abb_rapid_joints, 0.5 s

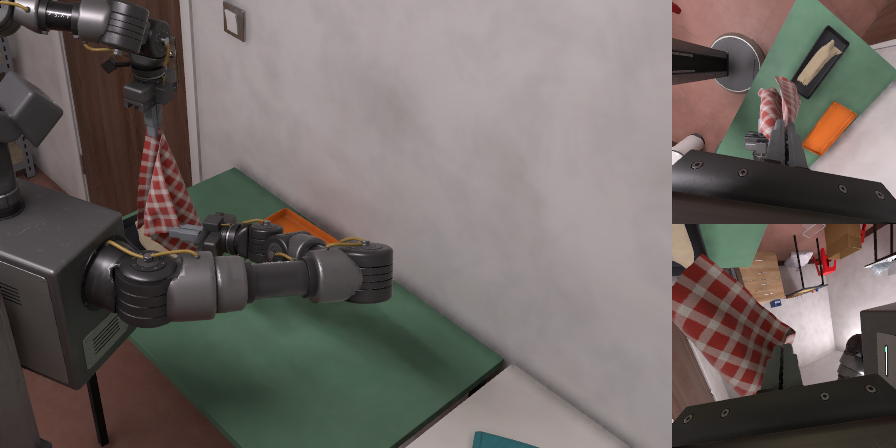R joints 82 52 -112 119 4 27 66, 417 -72 1048, -11 98 -14, -99 -11 0, 2. L joints 143 -4 -115 85 -67 55 86, 468 -3 1253, 0 0 -100, 100 -5 0, 2. Torso joints 757. Base. Camera -749 -922 2182, 73 30 -61, 41 -91 5
T_ROB_R: MoveAbsJ [82.0,51.8,-111.7,119.4,3.9,26.7,65.6], vmax, fine, tool0;
T_ROB_R: g_MoveTo 1.9;
T_ROB_L: MoveAbsJ [142.9,-4.1,-114.5,84.8,-66.7,55.2,85.6], vmax, fine, tool0;
T_ROB_L: g_MoveTo 1.9;
Set_torso [756.6];
Set_base [0.0,0.0,0.0];

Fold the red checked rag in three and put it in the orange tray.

T_ROB_R: g_MoveTo 0.0;
T_ROB_L: MoveAbsJ [142.9,-4.1,-114.5,84.8,-66.7,55.2,85.5], vmax, fine, tool0;
T_ROB_L: g_MoveTo 0.2;
Set_base [-0.1,0.0,0.0];
